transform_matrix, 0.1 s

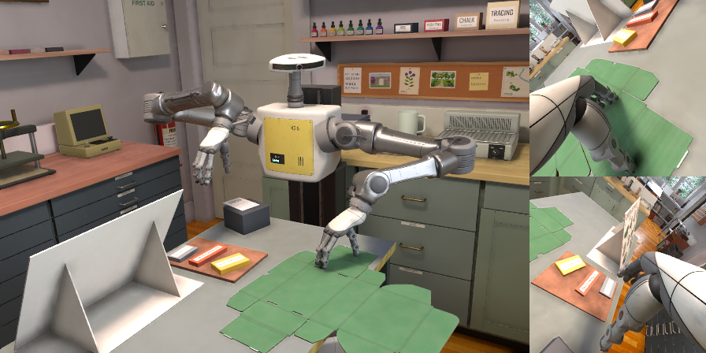R 562 2 223, 0 0 -100, 100 0 0, 104, tips 9 -10 133, 25 112 135, 7 113 135, -11 113 131. L 523 388 16, 2 0 -100, -87 49 -2, 104, tips 9 10 132, 25 -112 135, 6 -114 136, -11 -113 131. Base. Camera 1627 887 637, -80 -53 -30, -54 84 -5
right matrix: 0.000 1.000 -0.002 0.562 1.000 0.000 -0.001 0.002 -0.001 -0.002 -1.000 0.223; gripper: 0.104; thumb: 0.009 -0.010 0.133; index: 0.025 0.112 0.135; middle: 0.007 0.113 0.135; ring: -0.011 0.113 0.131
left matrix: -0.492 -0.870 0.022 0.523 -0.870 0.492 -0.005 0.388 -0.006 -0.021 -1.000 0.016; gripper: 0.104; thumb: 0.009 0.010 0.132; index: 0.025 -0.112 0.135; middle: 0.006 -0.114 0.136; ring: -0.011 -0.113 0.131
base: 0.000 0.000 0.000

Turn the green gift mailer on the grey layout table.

right matrix: 0.000 1.000 -0.001 0.562 1.000 0.000 -0.001 0.002 -0.001 -0.001 -1.000 0.223
left matrix: -0.492 -0.870 0.018 0.522 -0.871 0.492 -0.010 0.387 0.000 -0.021 -1.000 0.013; gripper: 0.092; thumb: 0.010 0.006 0.133; middle: 0.007 -0.108 0.136
